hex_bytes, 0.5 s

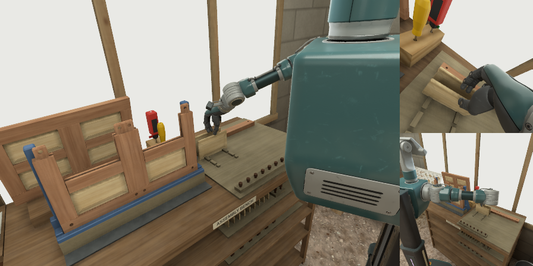R 23 437 933, -6 100 6, -59 -8 80, 18, tips 15 31 125, 24 63 125, 6 63 125, -10 40 66, -21 39 60. Base. Camera 567, -3 43 90, 100 8 0

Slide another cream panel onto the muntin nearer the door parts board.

7FE7E9937800800800D02800800800800800800800800800800800800800800800800800800
